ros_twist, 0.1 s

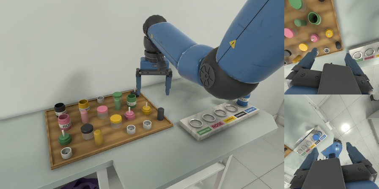R 629 -114 285, 0 0 -100, 0 -100 0, 94. L 542 387 140, 0 0 -100, 0 -100 0, 94. Base. Camera -56 430 475, 86 0 -51, 0 -100 1

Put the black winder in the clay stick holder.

right_twist: {linear: {x: 0.000, y: 0.000, z: 0.000}, angular: {x: 0.00, y: 0.00, z: 0.00}}
right_gripper: {position: 0.094}
left_twist: {linear: {x: 0.000, y: 0.000, z: 0.000}, angular: {x: 0.00, y: 0.00, z: 0.00}}
left_gripper: {position: 0.094}
cmd_vel: {linear: {x: 0.056, y: 0.085}, angular: {z: -0.24}}
